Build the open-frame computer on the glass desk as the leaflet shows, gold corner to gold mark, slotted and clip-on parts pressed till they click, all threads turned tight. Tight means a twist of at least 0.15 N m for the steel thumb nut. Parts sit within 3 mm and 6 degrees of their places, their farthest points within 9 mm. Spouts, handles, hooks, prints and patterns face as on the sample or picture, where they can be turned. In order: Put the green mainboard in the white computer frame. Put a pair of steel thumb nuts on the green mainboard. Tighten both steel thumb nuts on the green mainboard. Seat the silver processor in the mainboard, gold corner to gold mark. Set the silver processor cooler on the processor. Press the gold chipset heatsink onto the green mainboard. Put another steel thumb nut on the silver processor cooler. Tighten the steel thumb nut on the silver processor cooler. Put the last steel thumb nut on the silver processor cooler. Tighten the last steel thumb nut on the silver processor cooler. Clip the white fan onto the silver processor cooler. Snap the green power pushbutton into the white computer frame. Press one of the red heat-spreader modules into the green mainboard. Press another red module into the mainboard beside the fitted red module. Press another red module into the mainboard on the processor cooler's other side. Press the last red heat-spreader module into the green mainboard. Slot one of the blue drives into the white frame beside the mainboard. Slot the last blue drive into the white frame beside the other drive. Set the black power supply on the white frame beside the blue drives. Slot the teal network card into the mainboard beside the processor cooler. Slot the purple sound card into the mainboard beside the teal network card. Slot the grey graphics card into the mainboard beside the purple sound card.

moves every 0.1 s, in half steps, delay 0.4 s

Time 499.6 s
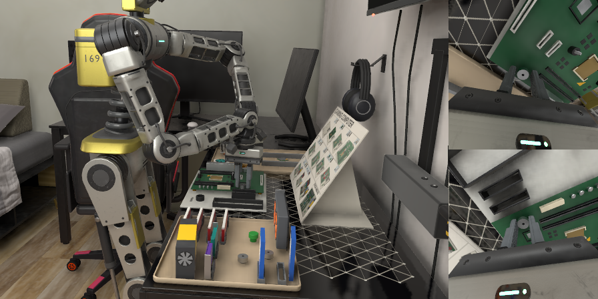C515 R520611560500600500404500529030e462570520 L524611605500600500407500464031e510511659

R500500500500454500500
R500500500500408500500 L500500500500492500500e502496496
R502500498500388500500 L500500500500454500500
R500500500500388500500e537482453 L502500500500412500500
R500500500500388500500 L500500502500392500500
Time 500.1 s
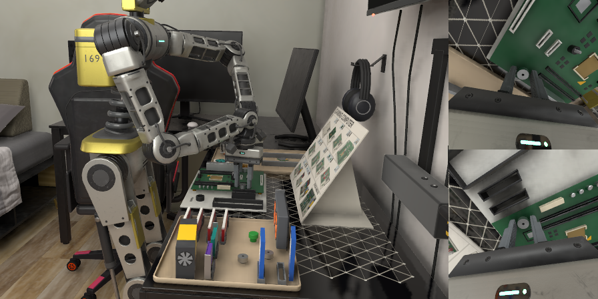C515 R520611561500600500404500527029e462570520 L524611605500600500407500464029e510510659

R500500500500388502500 L500498500500388500500
R500500500500388502500 L500500498500388500500
R500500500500388500500 L502500500500388500500
R500500500500388500500 L500500502500388500500e493510508
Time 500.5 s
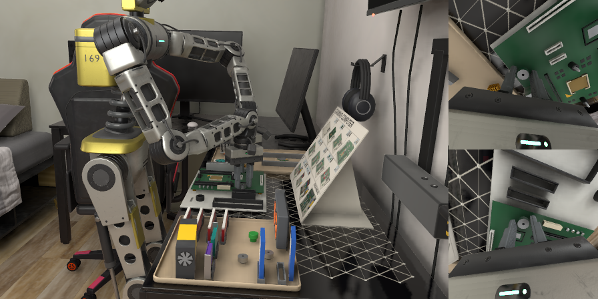C515 R520611561501600500415501448029e468567511 L524611605500600500430500428029e509511659

R500500500500388500500 L500500500500388500500
R500502498500390500500 L500500500500388500500
R500500500500390500500 L500500500500386500500
R500500500500388502500e533468480 L500500500500388500500
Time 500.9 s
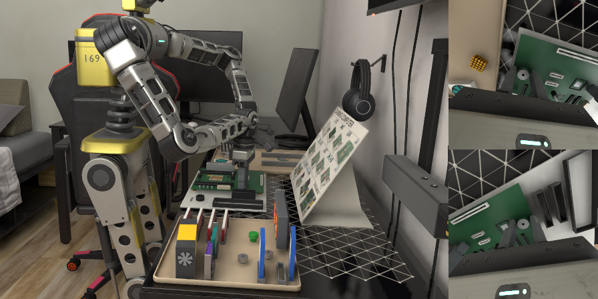C515 R520611561500600500481500402029e475562504 L524611605500600500506500400029e507516662

R500500500500394502471 L500500500500388500500
R500500498500434500500 L500500500500388500500
R500500502 L500500500500396500500
L500500500500434500500
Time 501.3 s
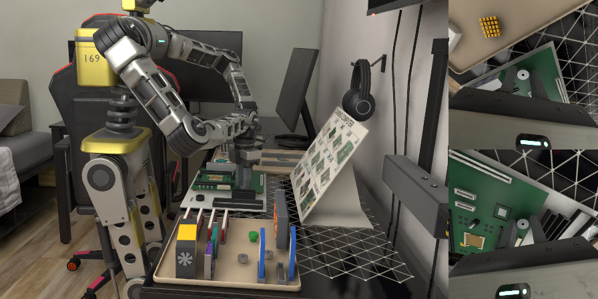C515 R520611561501600500560499420029e481557499 L524611605500600500578500438029e505519664

R500500500500500500500
L500500500500496500500
L500500500500500500471
hold
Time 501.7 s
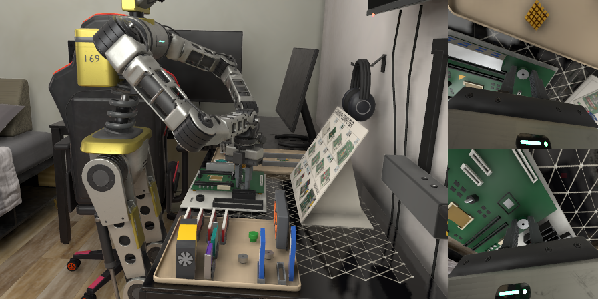C515 R520611560500600500586500449021e486553497 L524611605500600500600500509029e503523665

hold
hold
hold
hold
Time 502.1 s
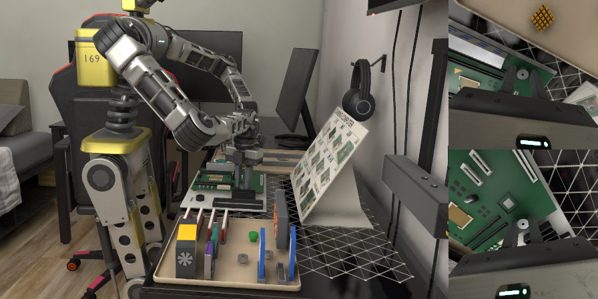C515 R520611560500600500586500449021e486553497 L524611605499600500599501514020e502523666

L502500500500538498500e506488496
R500500500500506500500 L502500500500574498500
R500500500500538500500 L502500500500588498500
R500500500500572500500 L502500500500590498500
R500500500500586500500 L502500500498592500500
R500500500500590500500 L500500500498590500500
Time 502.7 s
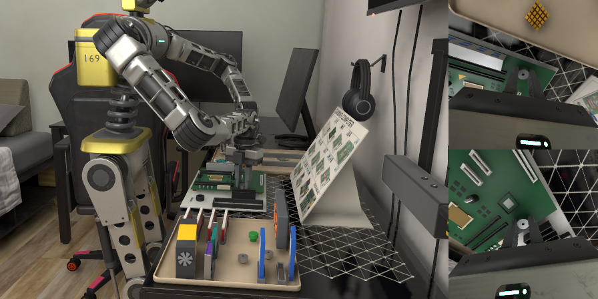C515 R520611560500600500586500449021e486553497 L524611605499600500600501495020e503523665

R502500500500590500500 L500500500498590500500e508484495
R502500500500590500500 L500500500498584500500
R502500500500590500500 L500500500498554500500
R502500500500584500500
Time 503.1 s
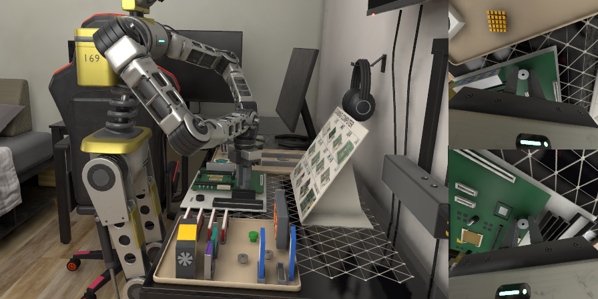C515 R520611560500600500550500413021e482556499 L524611605499600500575501434020e505520664

R500500498500554500500e489508507
hold
hold
hold
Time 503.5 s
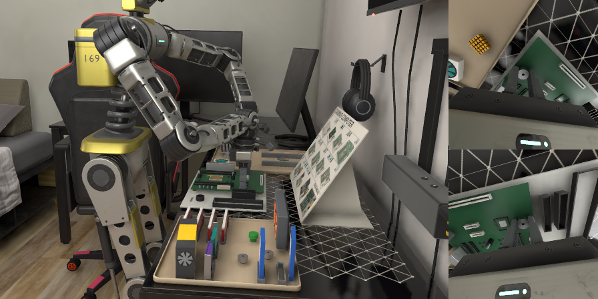C515 R520611561500600500485500401021e477561503 L524611605500600501536501407020e506517663

L500500500498538500500
L500500500498574500500
L500500500498590500500
R502500498500506500500 L500500500498590500500e509480493
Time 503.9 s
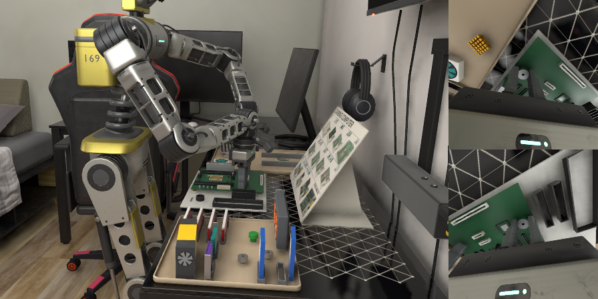C515 R520611561500600500470500405021e476562504 L524611605500600501536501407020e506517663

R502500498500536500500 L500500500498590500500
R502500498500570500500 L500500500498590500500
R500500498500586500500 L500500502498592500500
R500500498500590500500 L500500502498586502500
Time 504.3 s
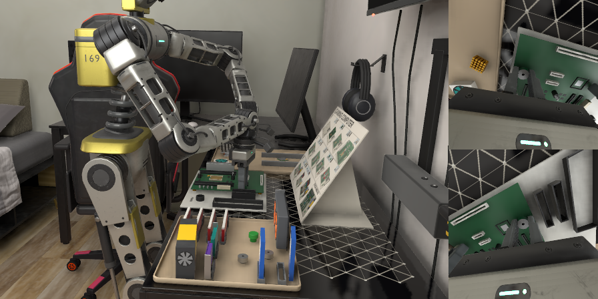C515 R520611561500600500469500405021e476562504 L524611605500600501485501401020e507515662

R500500498500590500500 L500500502500554502500
R500500498500590500500
R500500498500590500500e478514531
R500500498500584500500
